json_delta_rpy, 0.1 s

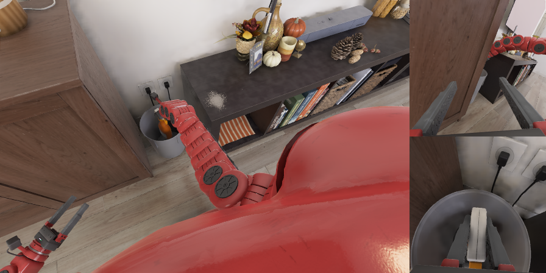R 776 -48 308, 59 22 -78, 34 -94 0, 24. L 432 324 422, 65 -76 -7, -67 -61 41, 80. Camera 144 -26 1104, 45 -20 -87, -41 -91 0

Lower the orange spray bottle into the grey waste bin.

{"right": {"position": {"x": -0.1, "y": 0.1, "z": -9.7}, "grip": 0.22}, "left": {"position": {"x": 0.6, "y": -0.3, "z": -9.1}}}
